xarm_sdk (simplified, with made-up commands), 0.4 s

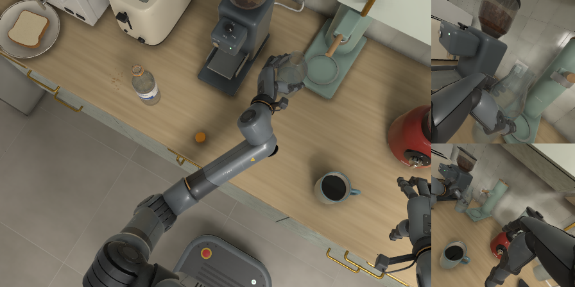R 480 -217 303, 17 6 -98, 95 25 18, 96, tips 17 -13 122, 29 106 123, 6 107 125, -18 107 121. L 723 137 129, 74 -50 -46, -56 -83 1, 69, tips 16 -6 124, 28 -92 126, 6 -92 124, -17 -91 121. Camera 238 75 1183, 19 14 -97, 50 -86 -2
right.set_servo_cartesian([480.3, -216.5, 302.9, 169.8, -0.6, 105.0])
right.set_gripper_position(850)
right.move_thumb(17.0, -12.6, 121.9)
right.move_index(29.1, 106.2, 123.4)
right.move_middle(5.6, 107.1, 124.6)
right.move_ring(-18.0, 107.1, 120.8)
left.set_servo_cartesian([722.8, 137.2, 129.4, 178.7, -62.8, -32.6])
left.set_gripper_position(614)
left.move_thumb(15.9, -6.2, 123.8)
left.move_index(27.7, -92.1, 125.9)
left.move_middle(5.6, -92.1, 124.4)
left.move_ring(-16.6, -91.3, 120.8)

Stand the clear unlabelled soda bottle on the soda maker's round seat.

right.set_servo_cartesian([479.7, -216.9, 303.1, 169.8, -0.6, 104.9])
right.move_thumb(16.8, -12.7, 122.2)
right.move_index(29.0, 106.7, 123.1)
right.move_middle(5.6, 106.9, 124.2)
right.move_ring(-17.8, 107.6, 121.3)
left.set_servo_cartesian([765.4, 110.0, 126.6, 178.8, -62.9, -32.7])
left.set_gripper_position(482)
left.move_thumb(19.2, -39.2, 119.8)
left.move_index(28.7, -82.2, 126.8)
left.move_middle(4.6, -81.1, 124.3)
left.move_ring(-17.6, -84.3, 121.8)
